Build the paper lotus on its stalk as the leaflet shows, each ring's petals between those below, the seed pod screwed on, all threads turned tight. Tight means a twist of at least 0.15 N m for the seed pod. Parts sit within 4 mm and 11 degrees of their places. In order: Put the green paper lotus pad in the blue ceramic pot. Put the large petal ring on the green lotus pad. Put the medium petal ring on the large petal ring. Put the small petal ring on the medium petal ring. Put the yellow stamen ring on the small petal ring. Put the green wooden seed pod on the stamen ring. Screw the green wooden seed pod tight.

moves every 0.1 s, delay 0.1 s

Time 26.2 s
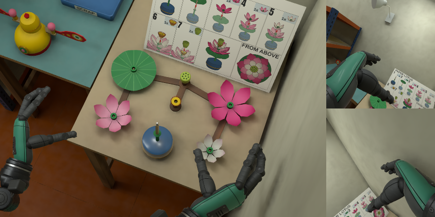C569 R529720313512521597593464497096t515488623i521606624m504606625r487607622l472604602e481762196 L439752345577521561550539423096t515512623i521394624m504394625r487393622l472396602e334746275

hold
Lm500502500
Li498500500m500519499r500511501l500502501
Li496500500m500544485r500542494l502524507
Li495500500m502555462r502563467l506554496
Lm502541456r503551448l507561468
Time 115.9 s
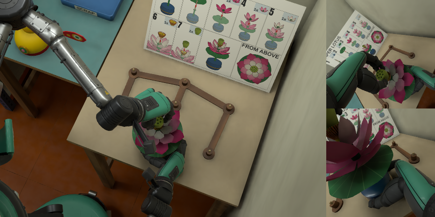C569 R496828349458553574587501548085t516496624i524596626m507596626r490543556l478542551e461786226 L496782351499600500410499457023t516472624i524434625m506434625r490460560l479460554e407721398

L500500501499552499500
L500500501498549500500i498516495m500515494r500499498l500499498
L500500501499546500500
L500500501499545500500t501471489r500499498
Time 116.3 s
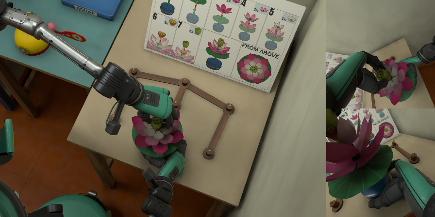C569 R496828349458553574587501548085t516496624i524596626m507596626r490543556l478542551e461786226 L495782351499600501402499520023t516472624i524434625m506434625r490459558l479460553e398726399

L501500501499545500500
L501500501499547500500t501472489i497515495r500499499l500499499
L501500501499550500500
L501500501499552501500
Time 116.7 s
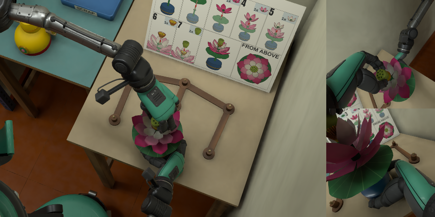C569 R496828349458553574587501549085t516496624i524596626m507596626r490543556l478542551e461786226 L496782352500600501441499581023t516472624i525434625m507434625r490458556l478459551e406724398

L501500500499552501500
L501500500499545501500
L501500500499535501500
L500499500500521501500t501473490m499514494r500499500
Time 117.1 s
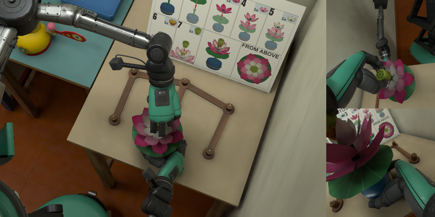C569 R496828349458553574587501549085t516496624i524595626m507596626r490543556l478542551e461786226 L496782352501600500498500600023t516472624i525434625m507434625r490458556l478458551e419723395

L500499500500509500500
hold
hold
L500500500500520501500
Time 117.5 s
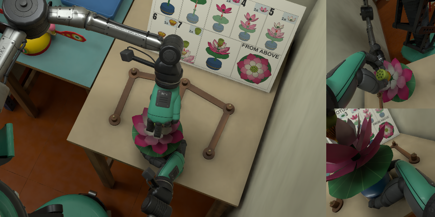C569 R496828349458553574587501549085t516496624i524596626m507596626r490543556l478542551e461786226 L496782352501600500517500598023t516472624i524434625m506434625r490457556l478458551e423723393

L500499500500537501500
L501499499500531500500
hold
R499502499
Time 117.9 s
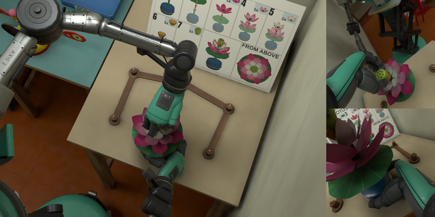C569 R496828349458552574587501549085t516496624i524595626m507595626r490543556l478542551e461786226 L496782351501600500551500586023t516472624i524434625m506434625r490457556l478458551e432723389

hold
L500499500500500501500
hold
L500500500500511500500
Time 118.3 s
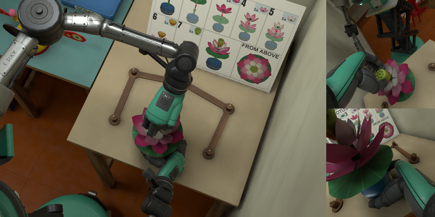C569 R496828349458553574587501548085t516496624i524596626m507596626r490543556l478542551e461786226 L496782352500600500552500586023t516472624i524434625m506434625r490457556l478458551e432723389

L500500500500530500500e522496486
L500499499500533500500
L501499499500519500500
hold
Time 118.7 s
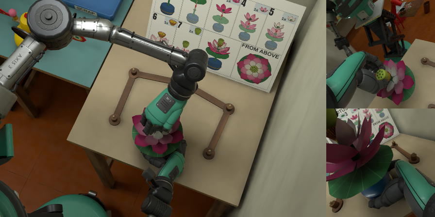C569 R496828349458553574587501548085t516496624i524596626m507596626r490543556l478542551e461785226 L496782351501600500575500566023t516472624i524434625m506434625r490457556l478458551e438722385

hold
Rt497523501m499489499 Lt500472490
hold
L500499500500511500500
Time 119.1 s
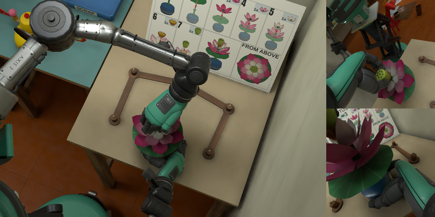C569 R496828349458553574588501548085t516496624i524596626m506595625r490543556l478542551e461786226 L496782351501600500578500563023t516472624i524434625m506434625r490457556l478458551e439722384

L500500500500530500500
L500500499500533500500e516495487
L500499499501519500500
L500499500
